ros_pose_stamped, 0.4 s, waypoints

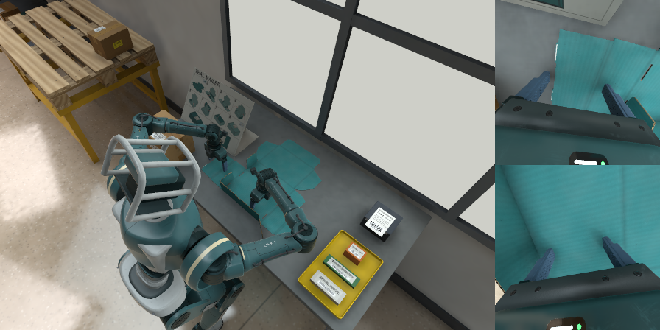R 450 -56 16, 0 15 -99, 100 0 0, 90. L 455 236 20, -1 -5 -100, -1 -100 5, 100. Base. Camera -117 -547 1234, 43 43 -79, 70 -71 -1
right_pose: {position: {x: 0.4503, y: -0.0564, z: 0.0160}, orientation: {x: -0.704, y: -0.706, z: -0.053, w: 0.051}}
right_gripper: {position: 0.0904}
left_pose: {position: {x: 0.4549, y: 0.2361, z: 0.0199}, orientation: {x: 1.000, y: -0.004, z: -0.003, w: 0.026}}
left_gripper: {position: 0.0997}
base: {forward: 0.0000, left: 0.0000, turn_left: 0.000}

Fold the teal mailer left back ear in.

right_pose: {position: {x: 0.4497, y: -0.0557, z: 0.0058}, orientation: {x: -0.703, y: -0.707, z: -0.057, w: 0.046}}
left_pose: {position: {x: 0.4552, y: 0.2289, z: 0.0098}, orientation: {x: 1.000, y: -0.003, z: -0.002, w: 0.031}}
base: {forward: 0.0003, left: 0.0002, turn_left: 0.000}
